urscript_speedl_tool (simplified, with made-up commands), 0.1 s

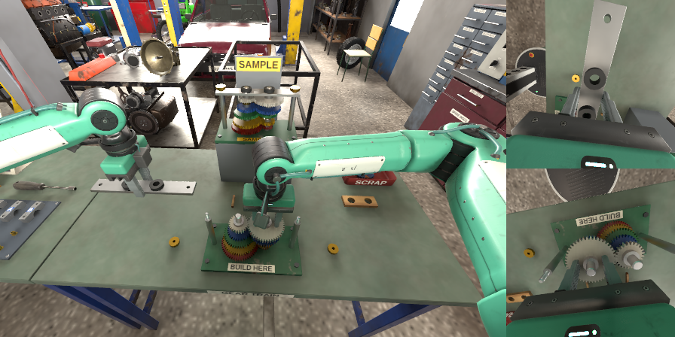R 35 459 291, 0 100 0, -100 0 4, 42. L -284 394 357, 0 100 0, 4 0 100, 39. Base. Camera 602, 0 68 73, 100 0 0

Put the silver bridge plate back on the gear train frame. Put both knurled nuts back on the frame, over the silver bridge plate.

right: speedl(in_tool([-0.002, 0.000, -0.060, 0.00, 0.00, 0.00]), a=5)
right: rq_move(158)
left: speedl(in_tool([0.000, 0.000, 0.000, 0.00, 0.00, 0.00]), a=5)
left: rq_move(186)
set_base([0.000, 0.000, 0.00])
